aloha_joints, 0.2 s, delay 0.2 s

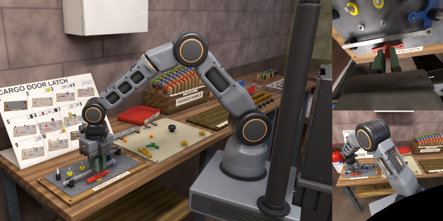R joints -30 35 96 0 49 45, 481 243 62, 0 0 -100, -26 -97 0, 14. Torso joints 510. Base. Camera -83 941 562, 40 -86 -33, -90 -43 3
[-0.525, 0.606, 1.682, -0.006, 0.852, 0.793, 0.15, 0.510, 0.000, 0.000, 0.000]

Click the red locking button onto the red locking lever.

[-0.526, 0.626, 1.690, -0.006, 0.825, 0.786, 0.00, 0.510, 0.000, 0.000, 0.000]
